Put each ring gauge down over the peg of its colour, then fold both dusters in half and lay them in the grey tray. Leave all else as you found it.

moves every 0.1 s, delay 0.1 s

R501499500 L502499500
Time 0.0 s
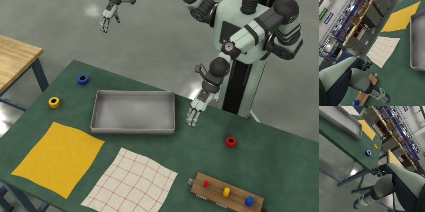C550 R438755589501600500438501422080t513490603i518589604m503590605r489590602e501670589 L534740434500600500562500578081t513510603i518411604m503411605r489410602e606662487

R500500497500501500500t500503501i500497501m500496500r500496500
R497501491500502500500t500505501i500495501m500495500r500495500
R491502480500504500500m500495500r500495500 L501500500
R485504468500507501500t500507502i500495501 L501500500
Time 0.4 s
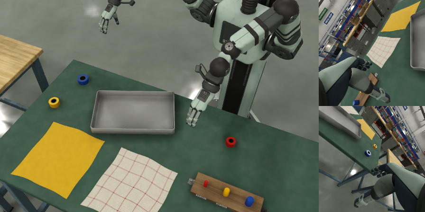C550 R437756586501600500436501423079t513493604i518585605m503586605r490586602e500670588 L534740434500600500562500578081t513510603i518411604m503411605r489410602e606662487

R481507459500509501500t500517502i500490501m500494500
R479508454500509500500t500499500i500501500m500499500
R477507453500509500500t500495499i500503499m500501500
R477507453500510501500i500505499
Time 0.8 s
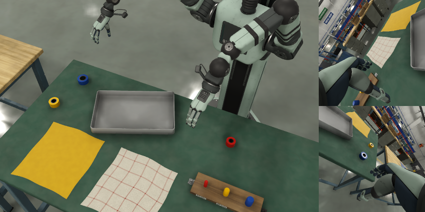C550 R427759568502600500426501432068t513501606i518581606m503582605r490584602e498672577 L534740434500600500562500579081t513510603i518411604m503411605r489410602e606662487

R478507454500510501500t500497499
R478508453500510501500
R478510453499510501500
R479512454499510501500
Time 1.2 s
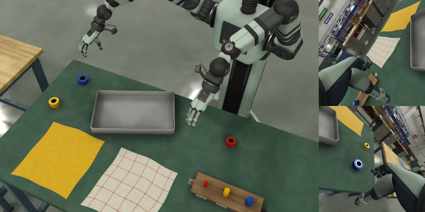C550 R416763547501600500417501445075t513495605i518583605m503584605r490584602e496678565 L534740434500600500562500578081t513510603i518411604m503411605r489410602e606662487

R480515458500510501500
R483518463500509501500
R487517471500507501500
R493511483500504501500
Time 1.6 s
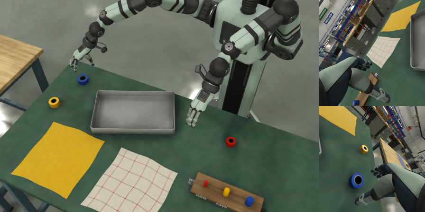C550 R408771529501600500410501457076t513495605i518583605m503584605r490584602e492689555 L533740434500600500562500578081t513510603i518411604m503411605r489410602e606662487

R497505491500502501500
R500501497
hold
hold
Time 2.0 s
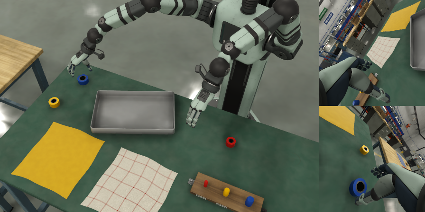C550 R406774525500600500408500460076t513495605i518583605m503584605r490584602e491694552 L534740434500600500562500578081t513510603i518411604m503411605r489410602e606662487

R501499500
hold
Rt500502500i500498500m500498500r500498500
R501502501t500505500i500495500m500495500r500495500
R500508502
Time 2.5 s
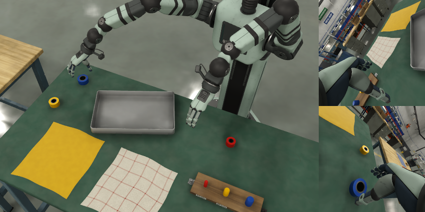C550 R405774525500600500408500460075t513496605i518583605m503583605r490584602e490695552 L534740434500600500562500578081t513510603i518411604m503411605r489410602e606662487

R499516502t500504500i500496500m500495500r500495500
R499521502t500504500i500496500m500495500r500496500
R500523501t500505500m500498500
R501521501t501520499i500489500m500494500r500498500
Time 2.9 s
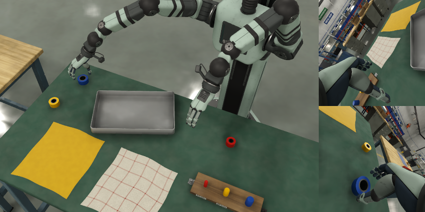C550 R405781526500600500408500460063t513501605i518577605m503577605r490577602e488699552 L534740434500600500562500578081t513510603i518411604m503411605r489410602e606662487

R501515501t500501500i500499500m500499500
R502509500i500502500
R501504499t499493500
hold
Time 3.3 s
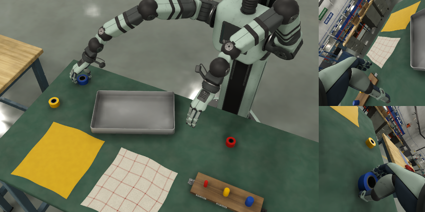C550 R405788526500600500408500460054t513507605i518573606m503574605r490576602e487704551 L534740434500600500562500578081t513510603i518411604m503411605r489410602e606662487

hold
hold
R502499501t500500499i500499500m500498500r500498500 L505504498t500498501i500502501m500502500r500502500
Rt500503500i500496500m500495500r500495500 L510510494500501500500t500496501i500505501m500505500r500505500
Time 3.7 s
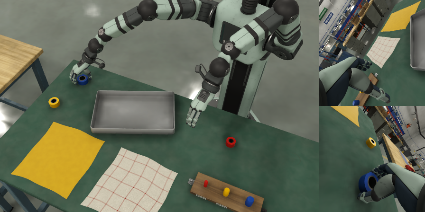C550 R404788526500600500408500460058t512504605i518575606m503575605r490576602e487705551 L534740434500600500562500578081t513510603i518411604m503411605r489410602e606662487

R502498500t500504500 L517519488500502500500t500496501m500505500r500505500
Rt500505500i500496500m500495500r500495500 L523528484500502500500t500495500i500505500m500505500r500505500
R502497500i500496500m500495500r500495500 L525531482500502500500t500497500i500502500m500501500r500505500
Rt500504500i500495500m500495500r500495500 L525529482500502500500t500487502i500506501m500503500
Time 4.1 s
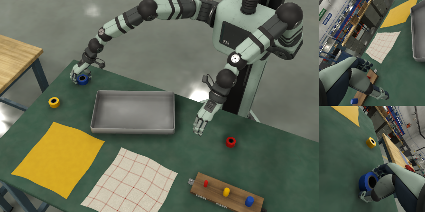C550 R404788526500600500408500460049t513508605i518570606m503570605r490570602e487704551 L541750429500600500564500577075t513504604i518418605m503416605r490416602e609664482

Rt500504500m500499500r500495500 L519521487500502500500t500498500i500501500m500501500r500501500
R502497500t500507500m500498500r500496500 L512513493t500494500i500503500m500502500
R504492499500499500500t502524496i500488498m500493498 L506505497t500483500i500509501m500505501
R507484496500498500500t504538488i499479495m500488497 L503501500t500499500i500501500m500502500
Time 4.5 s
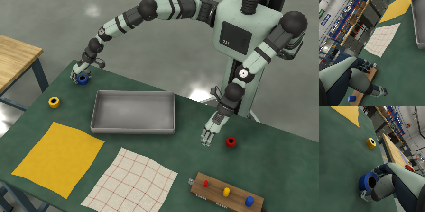C550 R405788526500600500408500460046t512510605i518568606m503569606r490564602e487704551 L548759424500600500566499575065t513497605i518421606m503418605r490418602e611667475

R512472490499496500500t504541485i499475494m500485496 Lt500508499i500496499
R517460485500493501500t504542484i499473493m501483496r500499500 Li500494499
R522455482500492501500r500493499 Lm500499500
R526457479500491500500 Lr500501500
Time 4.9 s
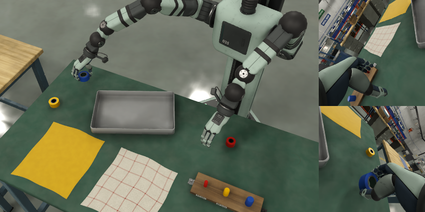C550 R410775521499600500412499453042t513513605i518567605m503569605r490564602e491695550 L548759424500600500566499576068t513500605i518420605m503420605r490418602e612667475

R531464473500491500500m501482495e522477488
R534473469501491500500
R537482466501491500500
R540490464500491500500t502542483r501495499
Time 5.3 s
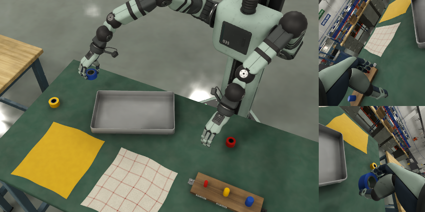C550 R423761508499600500419500441042t514512605i518567605m503568605r489561602e502683546 L548759424500600500566499576070t513502604i518420605m503419605r490419602e611667475

R541496464500491500500
R541498464500491500500
R540499464500492499500
R540499464500492499500
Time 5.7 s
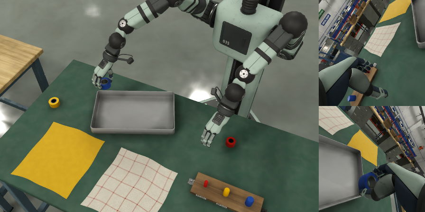C550 R441760492500600500428500430042t514512605i518567605m503568605r490561602e513679539 L548759424500600500566499576070t513502604i518420605m503419605r490419602e611667475

R541499463500491500500
R540499464500492500500
R540499464499492500500
R540499464499491500500e514503490
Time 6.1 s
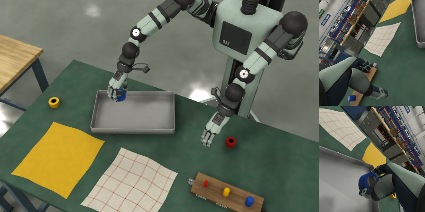C550 R459761475500600500438500422042t514512605i518567605m503568605r490561602e522678532 L548759423500600500566499576070t513502604i518420605m503419605r490419602e611667475

R540500464500491500500e508502494
R539499465500492500500t501542483e504503496
R539499464500492500500e502504496
R540499464500492500500e502507493
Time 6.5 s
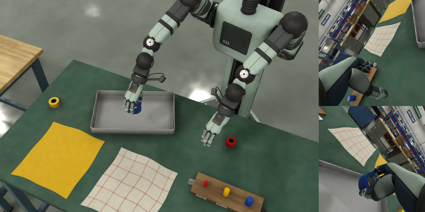C550 R476761459500600500448500414042t514512605i518567605m503568605r490561602e528678529 L548759423500600500566499576070t513502604i518420605m503419605r490419602e611667475

R540499465499492500500e502510491
R540499465499491500500e502513489
R537499467500492500500e501516488
R533499470500493500500e500517488
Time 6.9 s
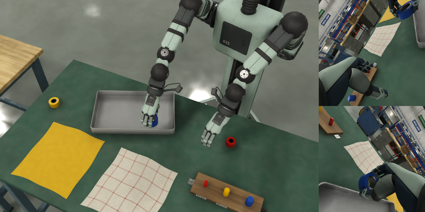C550 R493761442500600500460500408042t513512605i518567605m503568605r490561602e529682526 L548759423500600500566500576070t513502604i518420605m503419605r490419602e611667475

R525499479500495500500e501515490
R515498488499497501500
R507498496499498500500
hold
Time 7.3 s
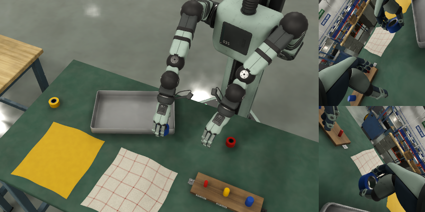C550 R503761433500600500466500406042t513512605i518566605m503568605r490561602e531687522 L548759423500600500566500576070t513502604i518420605m503419605r490419602e612667475

hold
hold
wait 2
L501499502
R500498503 L501498503
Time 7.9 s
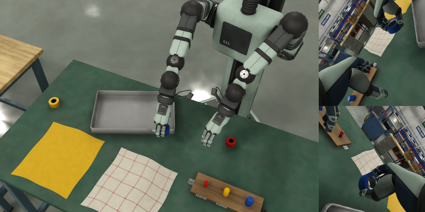C550 R503761433500600500467500406042t513512605i518566605m503568605r490561602e531687522 L548759423500600500566500576070t513502604i518420605m503419605r490419602e612667475

hold
hold
L500499501
hold
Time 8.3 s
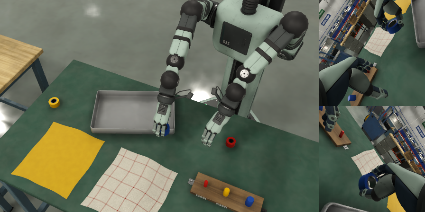C550 R503761434500600500467500406042t513512605i518566605m503568605r490561602e531687522 L549759424500600500566500576070t513502604i518420605m503419605r490419602e612667475

B501503503
Rt501543483 B504512510
B509525520
R504499498501500501500 L504501497500500501500 B513538530
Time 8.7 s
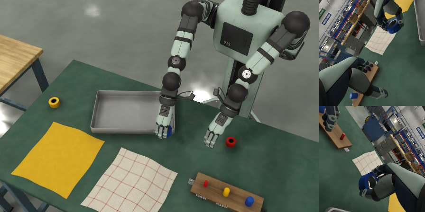C550 R506761430501600499468499405042t512512605i518566605m503568605r489561602e532687519 L552758421501600500564500577070t513502604i518420605m503419605r490419602e614667473

B515547539
B517554544
B518556546
R500496503 B517556546
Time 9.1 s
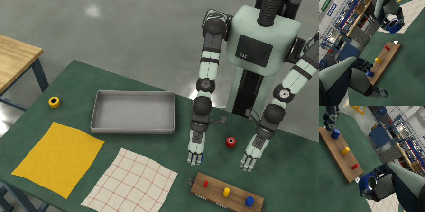C550 R538762399500600500480500402042t511512605i518566605m503568605r489562602e550687494 L585759395500600500554500584070t513502604i518420605m503419605r490419602e636667457

B516552543
B514545537
B512536530
B508524520
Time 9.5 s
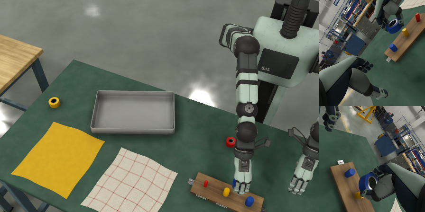C550 R573761373499600501493500400042t511512605i518566605m503568605r489562602e573686469 L620759375499600500543500590070t513502604i518420605m503419605r490419602e664667443

B504511509
hold
Rt504543483
hold
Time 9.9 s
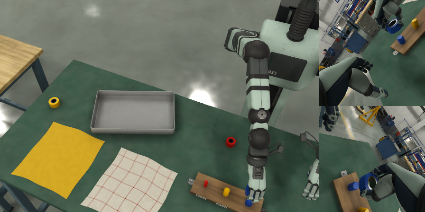C550 R579761369500600500495500400042t511512605i518566605m503568605r489562602e581686462 L626759373500600500541500591070t513502604i518420605m503419605r490419602e672667440

hold
hold
hold
hold
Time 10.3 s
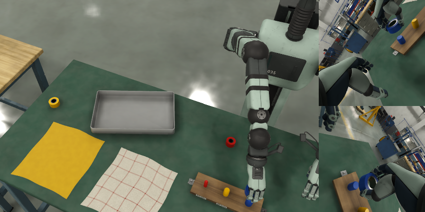C550 R579761368500600500495500400042t511512605i518566605m503568605r489562602e581687462 L626759372500600500541500591070t513502604i518420605m503419605r490419602e672667440

hold
hold
hold
hold
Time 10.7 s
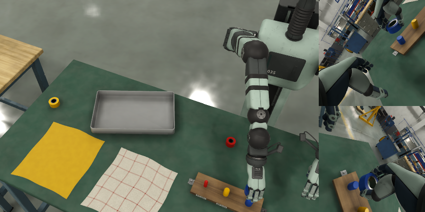C550 R579761369500600500495500400042t511512605i518566605m503568605r489562602e581687462 L626759372500600500541500591070t513502604i518420605m503419605r490419602e672667440

hold
R502504501500500501500t505543483
R504511500e498510494
R504515500499500501500e497512493
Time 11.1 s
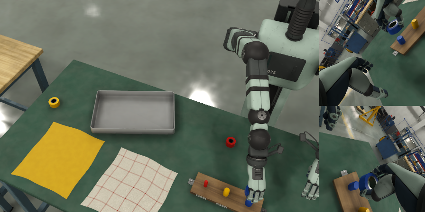C550 R580763368499600500495500400042t512512605i518566605m503568605r489561602e581687461 L626759372500600500541500591070t513502604i518420605m503419605r490419602e672667440

R502516500499500502500e498513493
R502516501e498513494
R501512501e496511494
R500509502
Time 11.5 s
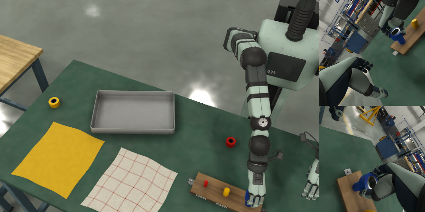C550 R581771368497600500496500400042t513512605i518566605m503568605r490561602e580691459 L626759372500600500541500591070t513502604i518420605m503419605r490419602e672667440

R499507502
R500508502
R500509501
R500512501
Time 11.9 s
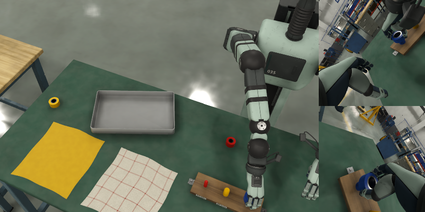C550 R581775368497600500495500400042t513512605i518566605m503568605r490561602e579694458 L626759372500600500541500591070t513502604i518420605m503419605r490419602e672667440

R500516501
R500517501e494516494
R501516502
R501509502
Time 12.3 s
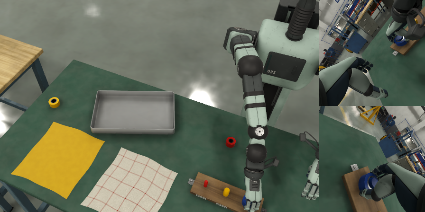C550 R581783368497600500495500400042t513512605i518566605m503567605r489561602e578699456 L626759372500600500541500591070t513502604i518420605m503419605r490419602e672667440

hold
R500503502
hold
Rt502534490i498481496m501488497r501496499
Rt500512498i499493499m500496499r500499500
R500502502t500499500i501500500m500501500r500501500
Ri501501500
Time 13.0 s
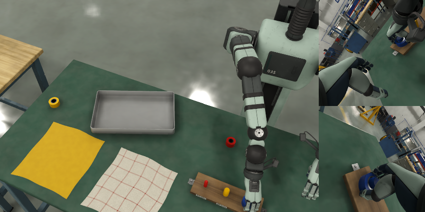C550 R581783368497600499495499400044t513510604i517566605m503568605r489561602e578700455 L626759372500600500541500591070t513502604i518420605m503419605r490419602e672667440

Rm500501500r500501500
Rt500501500i500501500m500501500r500501500
R500498502t500498500i500503500m500503500r500503500
R500493502t500494499i499507500m500507500r500509500
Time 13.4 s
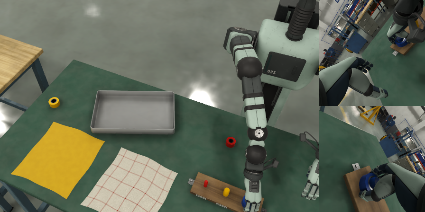C550 R581784368497600500495500400048t513509605i518568605m503570605r489563602e578700455 L626759372500600500541500591070t513502604i518420605m503419605r490419602e672667440

R500485502t500492499i499510500m500509500r500513500
R499473502t500495500i499506500m500506500r500510500 L495500503500501500500
R497463503t500499501i500501500m500502500r500505500 L488501507500502500500
R490462507500502500500i500498500m500499500r500501500 L477502511500504500500
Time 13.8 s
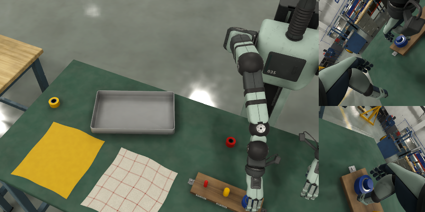C550 R581776368497600500496500400063t512502604i517577605m503578605r489575602e578696457 L625759373500600500542500591070t513502604i518420605m503419605r490419602e671667440

R481469513500504499500t500502500i500498500m500498500 L466502515500506500500
R469480520500506499500m500497500 L458503518500508500500
R460489526500507499500 L455504519500509500500
R456493528500508499500 L454505520500508500500
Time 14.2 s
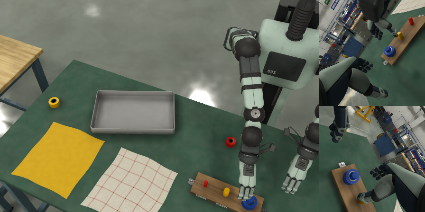C550 R571764374498600500489499401059t513504604i518575605m503575605r489575602e574685463 L609761379500600500551500586070t513502604i518420605m503419605r490419602e664668440

R457494528500509500500 L454504520500508500500
R457494529500509500500 L454504520500509500500
R457494528500508499500 L455504520499509500500
R457494528500508499500 L456505520500509500500
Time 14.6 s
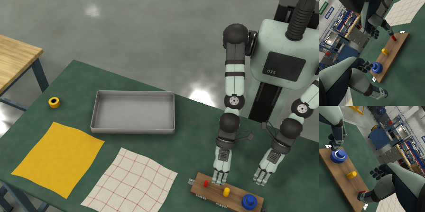C550 R551762387499600500476499403058t513504604i518575605m503575605r489575602e564677471 L588763387500600500562500579070t513502604i518420605m503419605r490419602e651672442

R458494528500508500500 L455504519500508500500
R461495526500508500500 L459503518500508501500e480519498
R466495523500507499500 L465503516500507501500e487519492
R476496516501505500500 L476502511500505500500e490516493
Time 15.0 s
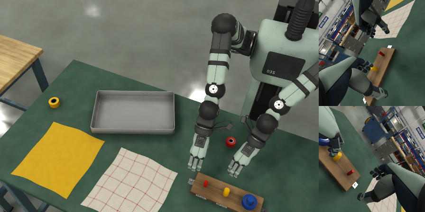C550 R533760398500600499464499407058t513504604i518575605m503575605r489575602e555672480 L569765395500600500571500570070t513502604i518420605m503419605r490419602e641679444

R487498510501503500500 L486501506e493511496
R495498505 L495500503500501501500
hold
hold
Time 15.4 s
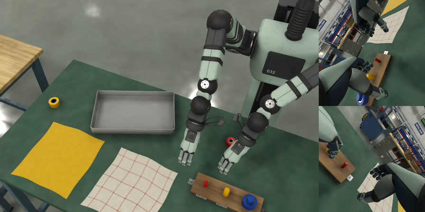C550 R527759402501600500461500408058t513504604i518575605m503575605r489575602e552671483 L563765397500600500574500568070t513502604i518420605m503419605r490419602e638683442

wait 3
R502499500 L502499500
R503499499 L503499499
hold
hold
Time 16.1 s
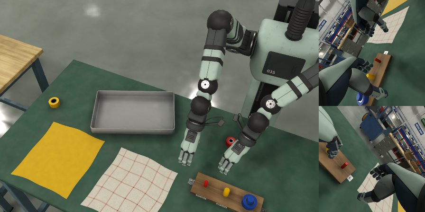C550 R527759401501600500461500408058t513504604i518575605m503575605r489575602e552671483 L563765397500600500574500568070t513502604i518420605m503419605r490419602e638683442

hold
hold
B500498500
B500493500
B500487499
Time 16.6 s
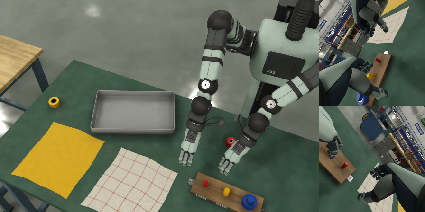C550 R527759401501600500461500408058t513504604i518575605m503575605r489575602e552671483 L563765397500600500574500568070t513502604i518420605m503419605r490419602e638683442

R499500502 B499482498
B499477498
B499473498
B500468498
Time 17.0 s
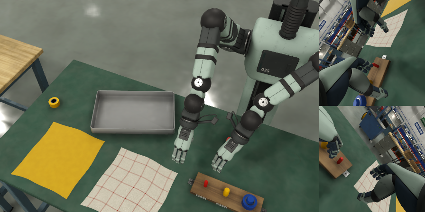C550 R520759405500600500460500408058t513504604i518575605m503575605r489575602e545671486 L556765400500600500574500567070t513502604i518420605m503419605r490419602e631683445

B499463497
B499458497
B499454496
B499451496
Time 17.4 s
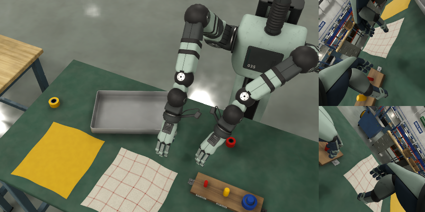C550 R505759412500600500460500409058t513504604i518575605m503575605r489575602e530671494 L540765407500600500574500567070t513502604i518420605m503419605r490419602e616683451

B499448496
B498445496
B498441495
B498439495
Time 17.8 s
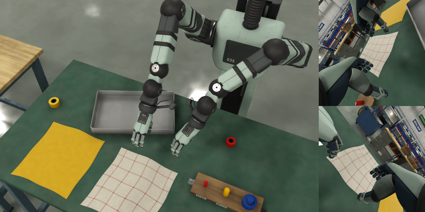C550 R482759423500600500458500409058t513504604i518575605m503575605r489575602e508671504 L518765417500600500575500566070t513502604i518420605m503419605r490419602e593683460

B499437495
B498435495
B498433495
B498434495
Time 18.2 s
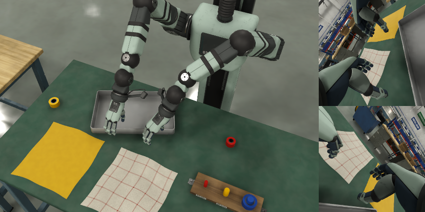C550 R455759437501600500457500410058t513504604i518575605m503575605r489575602e482671517 L490765430500600500576500565070t513502604i518420605m503419605r490419602e567683472

B498433494
B498434494
B499434495
B499434495
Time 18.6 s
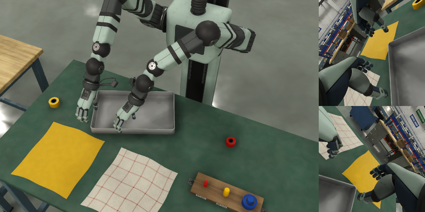C550 R426759452501600500455500410058t513504604i518575605m503575605r489575602e455671532 L461765445500600500577500563070t513502604i518420605m503419605r490419602e539683485

B498436495
B498438495
B498440495
B499441495
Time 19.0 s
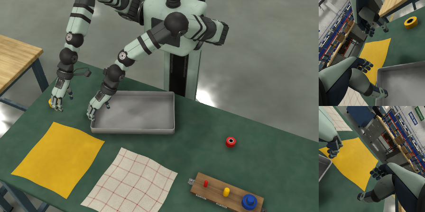C550 R398759466501600500454500411058t513504604i518575605m503575605r489575602e428671546 L433765459500600500578500562070t513502604i518420605m503419605r490419602e512683498

B499444496
B499448496
B498452496
B499456497
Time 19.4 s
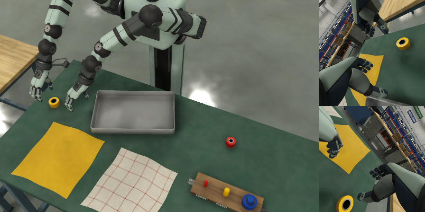C550 R374759480501600500453500412058t513504604i518575605m503575605r489575602e406671559 L409765472500600500579500561070t513502604i518420605m503419605r490419602e488683510

B499459497
B499464497
B499469497
B499473498
